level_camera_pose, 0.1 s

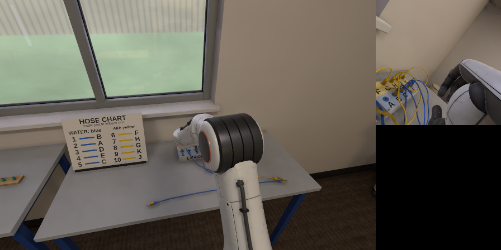R 202 594 705, 48 84 24, 75 -54 39, 10, tips 24 44 154, 25 89 156, 9 62 105, -14 57 94, -31 55 85. Base. Camera 774, 0 56 83, 100 0 0
R550649426548584524575446539010t500500500i500500500m500500500r500500500l500500500 B500500500

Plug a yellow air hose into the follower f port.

R555649424548585522581447524010i499499500
